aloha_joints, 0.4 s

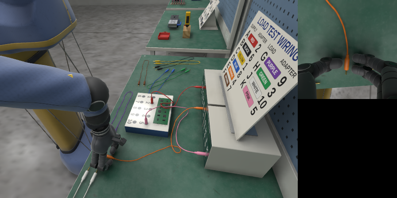R joints 84 80 -123 116 -56 -16 -129, 441 -554 808, -5 2 -100, -33 -94 0, 20, tips 0 -22 158, 15 21 160, -15 21 160. Torso joints 844. Base. Camera 640 -906 1416, -5 76 -65, 100 2 -5
[1.460, 1.403, -2.149, 2.031, -0.980, -0.272, -2.260, 0.13, 0.000, -0.022, 0.158, 0.015, 0.021, 0.160, -0.015, 0.021, 0.160, 0.844, 0.000, 0.000, 0.000]

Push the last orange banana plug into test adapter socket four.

[1.453, 1.400, -2.150, 2.029, -0.969, -0.280, -2.263, 0.13, 0.000, -0.022, 0.158, 0.015, 0.021, 0.160, -0.015, 0.021, 0.160, 0.844, 0.000, 0.000, 0.000]
